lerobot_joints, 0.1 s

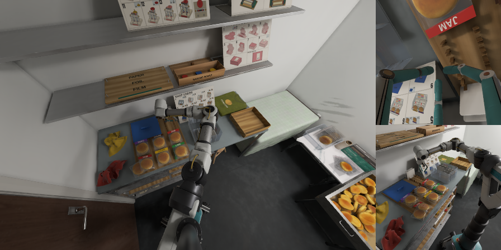R joints 72 89 -83 106 72 -93 31, 384 -671 141, -14 -30 -94, 97 -24 -6, 20, tips 0 -16 199, 15 9 199, -14 8 199. Torso joints 435. Base. Head -68 56. Camera 6 -78 1097, 20 -51 -84, -93 -37 0
{"j1.pos": 72.4, "j2.pos": 89.5, "j3.pos": -82.6, "j4.pos": 106.1, "j5.pos": 72.0, "j6.pos": -92.9, "j7.pos": 31.4, "grip.pos": 12, "thumb_x.pos": 0.0, "thumb_y.pos": -16.4, "thumb_z.pos": 199.1, "index_x.pos": 14.6, "index_y.pos": 8.9, "index_z.pos": 198.8, "middle_x.pos": -14.0, "middle_y.pos": 8.2, "middle_z.pos": 199.1, "t1.pos": 434.6, "forward.pos": 0.0, "left.pos": 0.0, "turn_left.pos": 0.0, "pan.pos": -68.2, "tilt.pos": 56.3}

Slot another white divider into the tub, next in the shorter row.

{"j1.pos": 73.2, "j2.pos": 80.4, "j3.pos": -82.0, "j4.pos": 92.9, "j5.pos": 69.7, "j6.pos": -94.4, "j7.pos": 38.4, "grip.pos": 12, "thumb_x.pos": 0.0, "thumb_y.pos": -16.1, "thumb_z.pos": 199.1, "index_x.pos": 14.7, "index_y.pos": 8.9, "index_z.pos": 198.8, "middle_x.pos": -14.1, "middle_y.pos": 8.2, "middle_z.pos": 199.0, "t1.pos": 434.5, "forward.pos": 0.1, "left.pos": 0.0, "turn_left.pos": 0.0, "pan.pos": -68.1, "tilt.pos": 56.3}
